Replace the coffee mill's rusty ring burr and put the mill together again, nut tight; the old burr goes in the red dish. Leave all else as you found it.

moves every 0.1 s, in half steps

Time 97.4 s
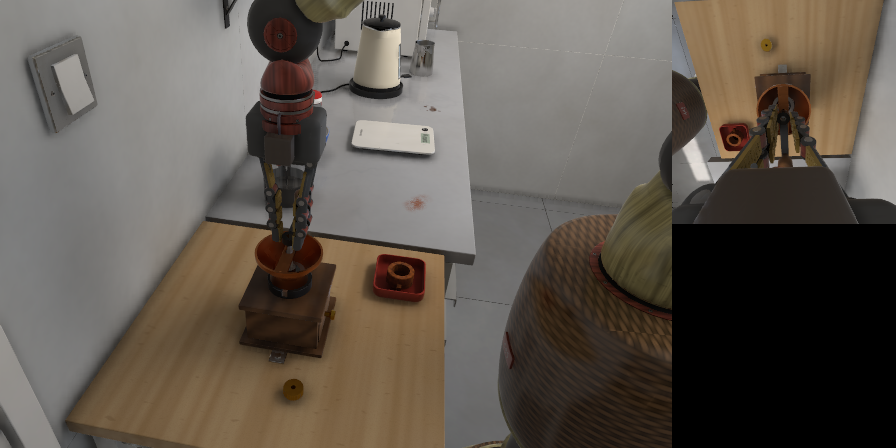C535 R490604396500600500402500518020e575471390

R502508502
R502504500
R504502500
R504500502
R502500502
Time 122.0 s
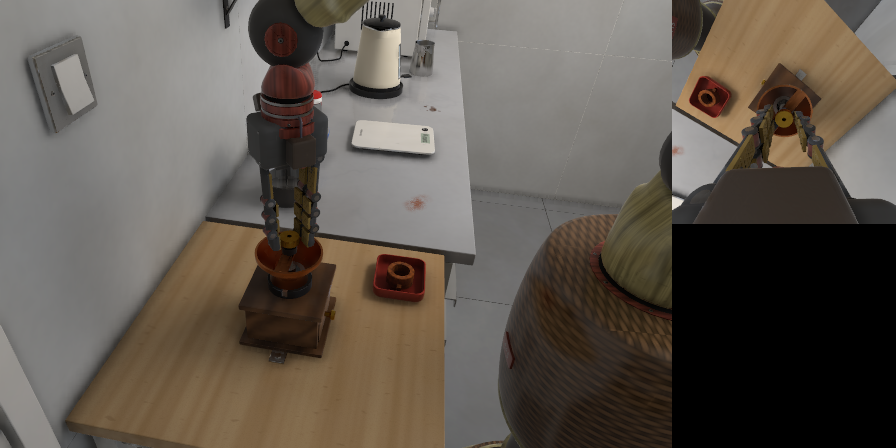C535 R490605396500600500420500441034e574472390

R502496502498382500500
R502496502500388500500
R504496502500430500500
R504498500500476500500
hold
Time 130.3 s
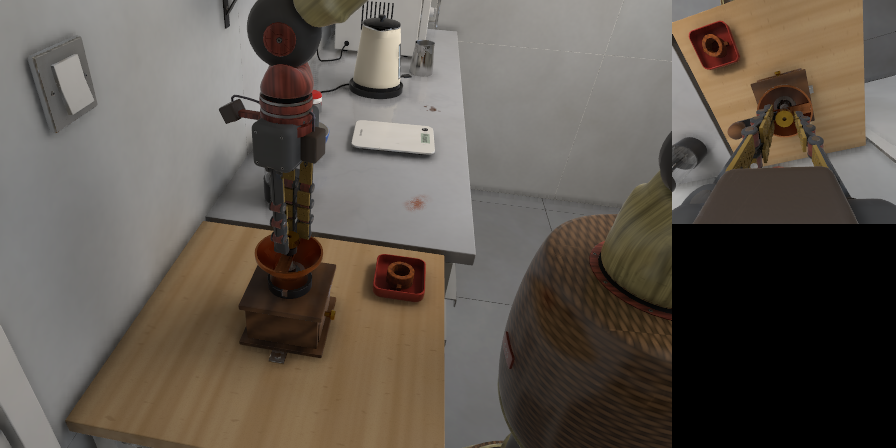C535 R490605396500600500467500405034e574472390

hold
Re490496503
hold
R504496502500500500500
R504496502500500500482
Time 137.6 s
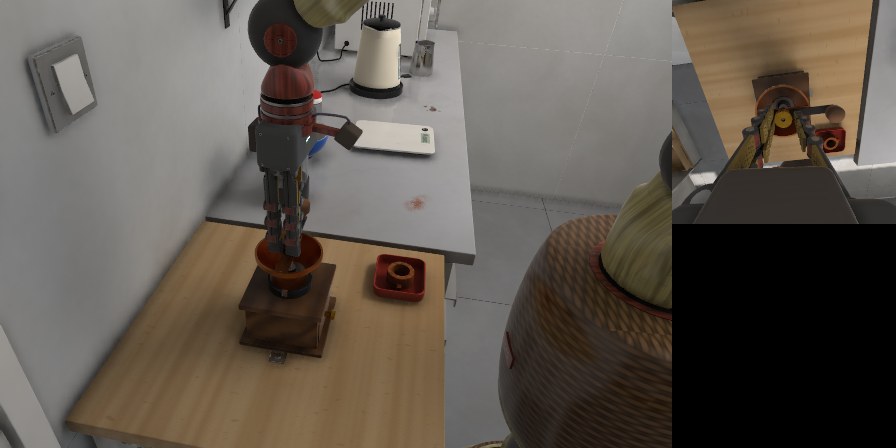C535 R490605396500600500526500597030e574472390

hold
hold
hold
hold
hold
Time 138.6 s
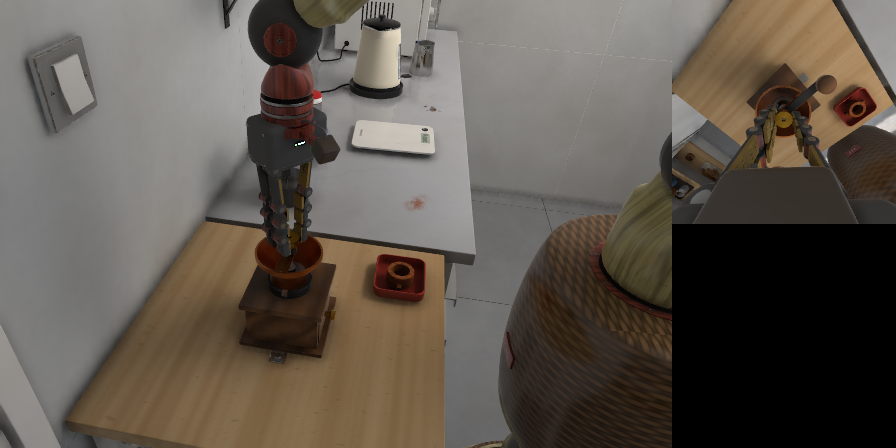C535 R490605396500600500583500556026e574472390

R502498502502604500500
R502498502500604500500
R502498502500604500500
R502498502502604500500
R502498502502604500500
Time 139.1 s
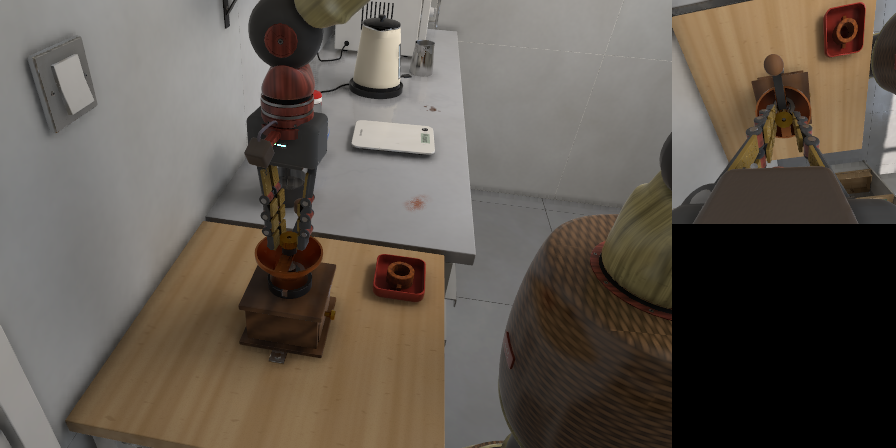C535 R490605396500600500596500471026e574472390

R502498504500596500500
R502498504500582500500
R502498504500572500500
R502498504502568500500
R502498504502568500500
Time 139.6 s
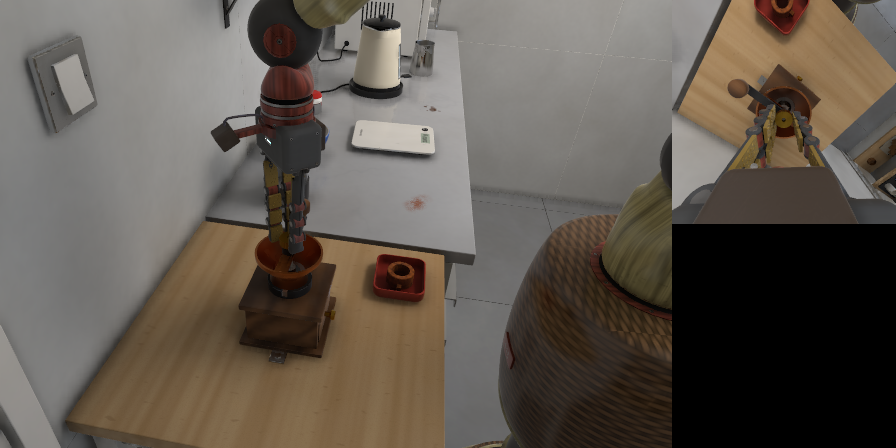C535 R490605396500600500544500410026e574473390

R502498504502568500500
R502496504500554502500
R502496504500526502500
hold
R502496504
hold
R502496504502500500512
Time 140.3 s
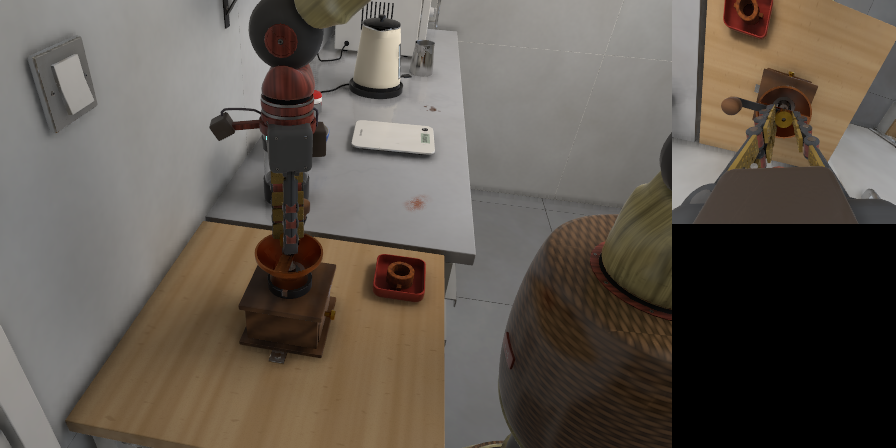C535 R490605396500600499516499401026e574472390

hold
hold
R502496504500500500500
hold
hold
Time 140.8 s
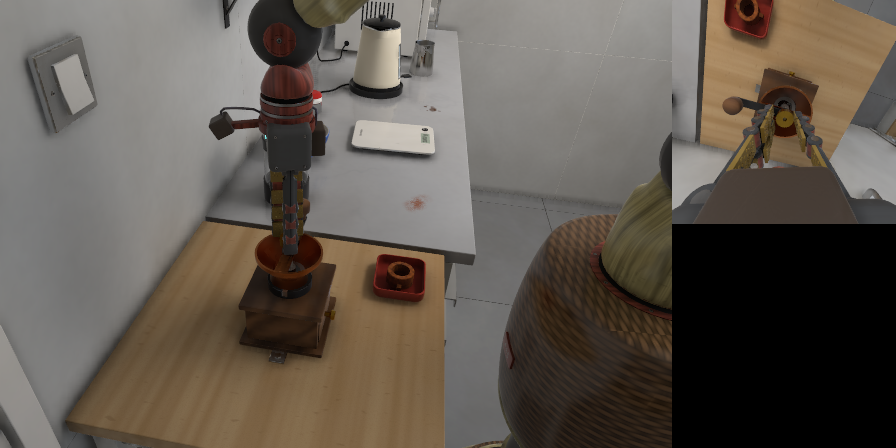C535 R490605396500600499515499401036e574472391

hold
hold
hold
hold
R504478502500500500540
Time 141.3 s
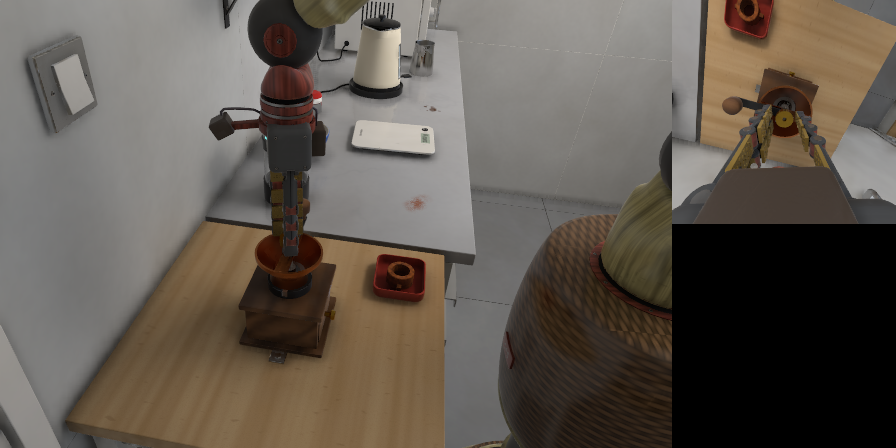C535 R490605396500600500516500401038e574472390

R504460502500500500540
R504452502500500502540
R506458501500500502540
R514460502501500508540
R526462501500500514540
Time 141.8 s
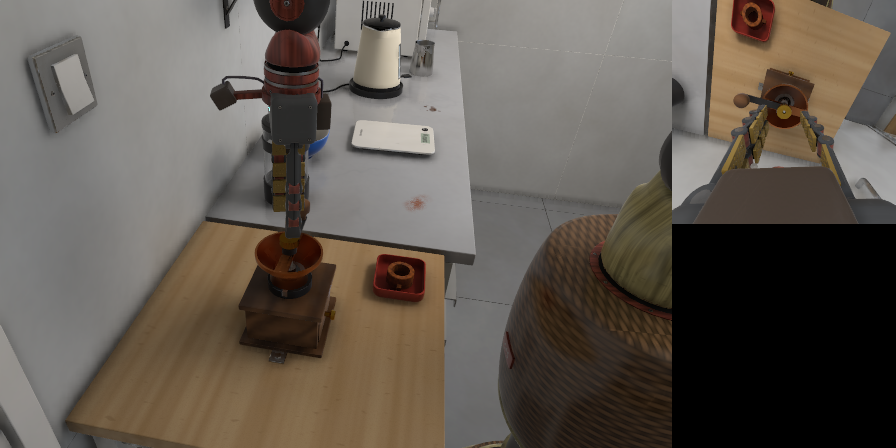C535 R492595396497600500516501401057e582468390

R538448500500500520540
R548436499501500526534
R552432500503500528500
R550436500501500528500
R538446500500500522500
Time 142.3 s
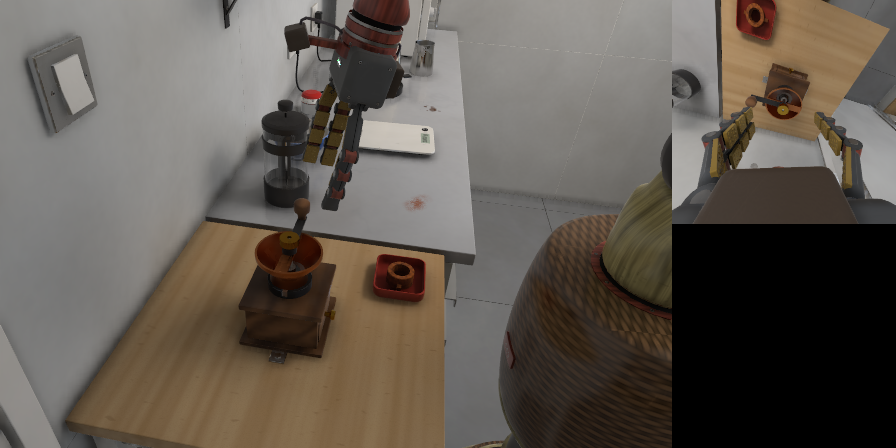C535 R504579395473596502515506401100e613460388

R526462501500500516500
R512480501
hold
hold
R502498500500500500500
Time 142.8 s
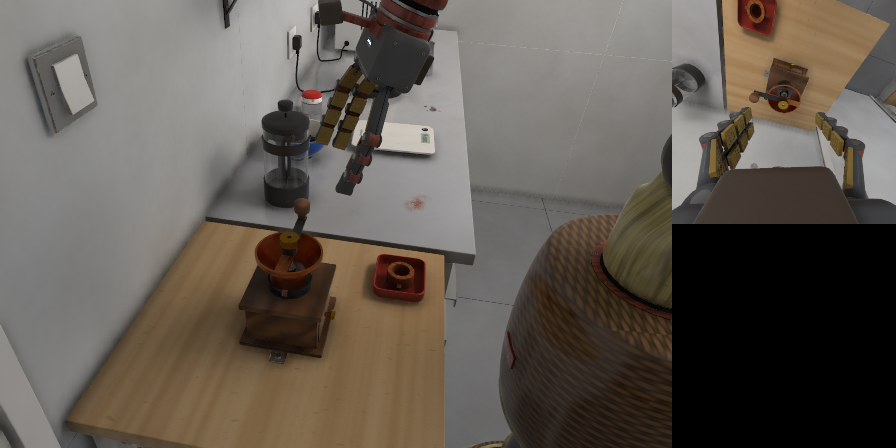C535 R507574395466594502514507401100e622459387

R506496501
hold
hold
hold
hold
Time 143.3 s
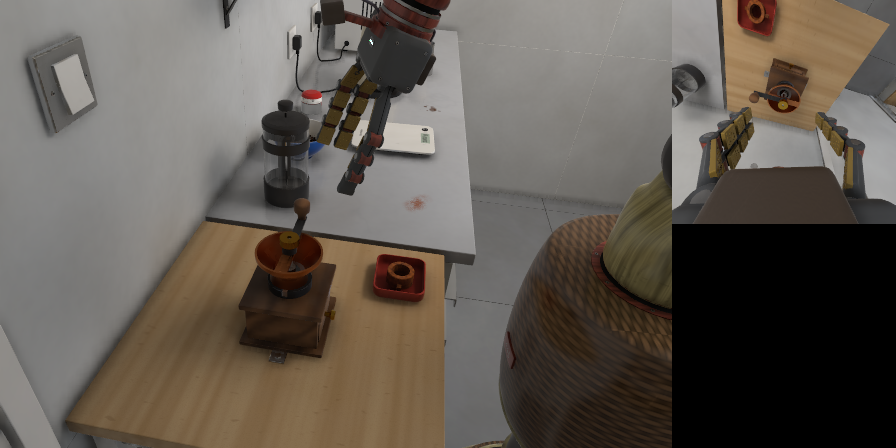C535 R507574395466594502514507401100e623459387

hold
R502496502
hold
hold
hold
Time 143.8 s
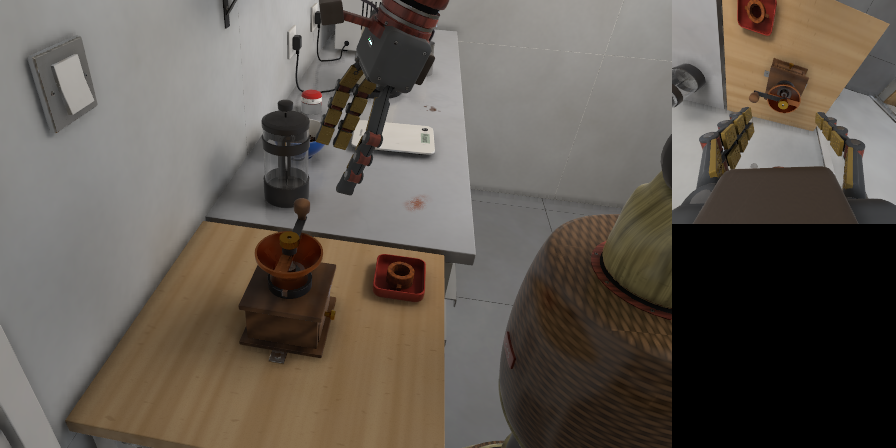C535 R507574395466594502514507401100e623459387

hold
hold
hold
hold
hold
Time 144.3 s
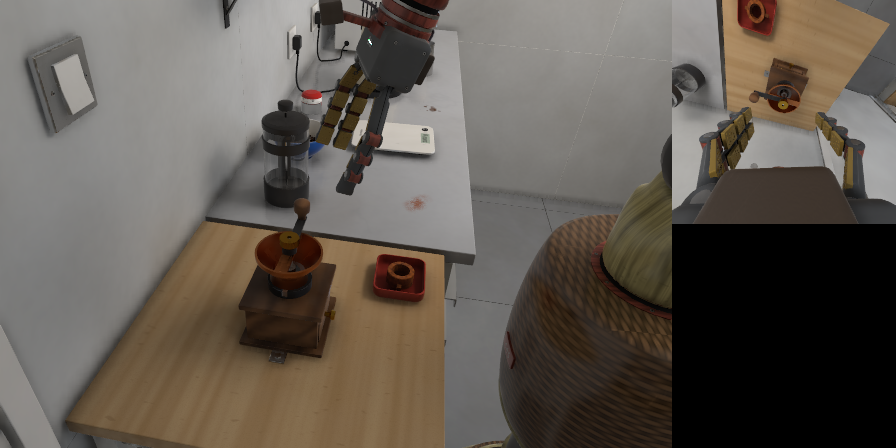C535 R507574395466594502514507401100e623459387

done
